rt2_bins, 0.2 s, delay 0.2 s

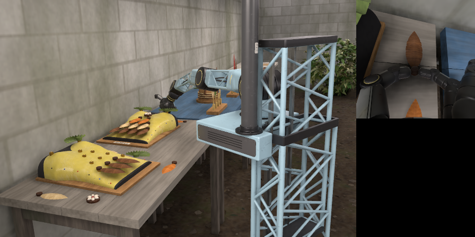R 1124 -232 816, 57 21 -79, 54 -83 17, 16, tips 0 -23 158, 30 125 157, 0 17 161, -30 123 159. Base. Camera -791 1042 1399, 77 -58 -25, -61 -79 -4

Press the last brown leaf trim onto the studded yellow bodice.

0 127 129 163 128 128 130 252 128 127 129 128 124 131 128 130 129 128 124 131 128 128 128
